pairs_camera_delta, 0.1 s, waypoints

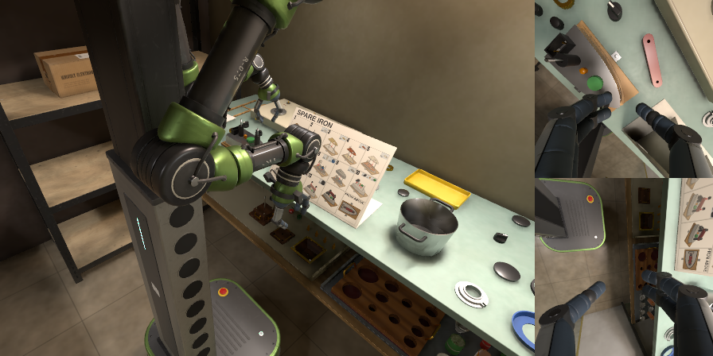R 70 107 902, 18 65 74, 68 -62 38, 49, tips 0 -34 146, 12 32 147, -12 32 147. L 1 -255 1382, -4 80 59, 100 4 2, 32, tips 0 25 145, 12 -24 146, -12 -24 146. Base. Camera 775, 4 -81 -59

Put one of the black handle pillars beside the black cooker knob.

R: position x=+0 y=+0 z=+0 rotation rx=+0.0 ry=+0.0 rz=+0.0 grip=+1 thumb thumb_x=+0 thumb_y=+0 thumb_z=+0 index index_x=+0 index_y=+0 index_z=+0 middle middle_x=+0 middle_y=+0 middle_z=+0 | L: position x=-37 y=+20 z=-23 rotation rx=-1.2 ry=+10.0 rz=+7.3 grip=+1 thumb thumb_x=+0 thumb_y=+1 thumb_z=+0 index index_x=+0 index_y=-1 index_z=+0 middle middle_x=+0 middle_y=-1 middle_z=+0 | base forward=+0 left=+0 turn_left=+0.0
